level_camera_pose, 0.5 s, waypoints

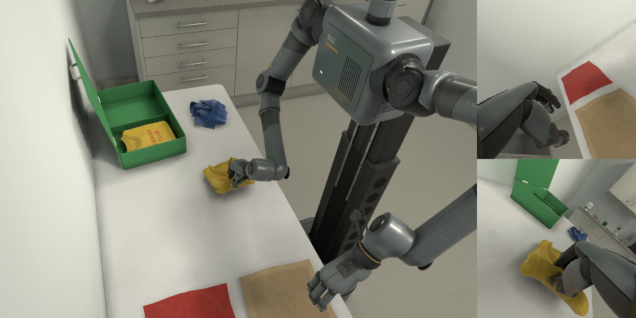R 39 1029 921, -6 99 11, -46 -13 88, 0, tips 18 43 121, 25 60 125, 6 59 125, -13 54 121. L 255 834 407, 0 100 0, 89 -1 46, 46, tips 17 -15 124, 26 -78 125, 6 -78 125, -15 -78 121. Base. Camera 1106, 4 70 71, 100 -5 0
R510757480494599511454487588000t500500500i500500500m500500500r500500500 L564709352500600500589499546046t500500500i500500500m500500500r500500500 B500500500

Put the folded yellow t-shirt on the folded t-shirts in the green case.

R492717502491599507424488564000t502517492i499485494m500492496r500499500 L564709352501600500589499546046i500501500r500501500
